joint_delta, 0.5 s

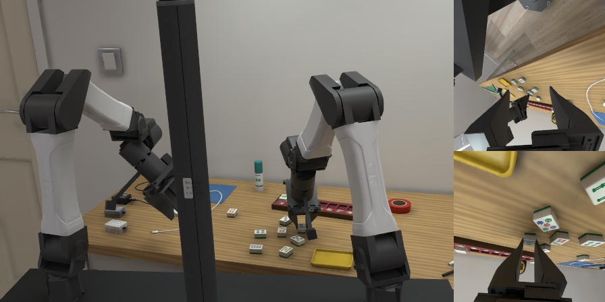R joints 23 23 120 2 100 14, 459 -149 22, 59 7 -80, -11 99 0, 21. L joints 13 6 119 41 51 -24, 329 142 114, 5 -66 -75, 68 57 -46, 75. Camera -769 -184 634, 94 16 -31, 15 -99 -6

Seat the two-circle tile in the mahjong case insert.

R499485460551512520490
